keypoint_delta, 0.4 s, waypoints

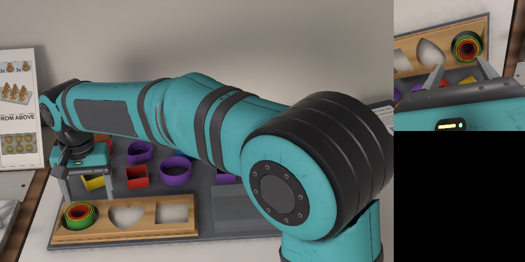R -267 665 743, 0 100 0, -100 -1 -5, 78. Camera 734, -3 57 82, 100 6 0

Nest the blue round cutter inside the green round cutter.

R627499630499500499499500500
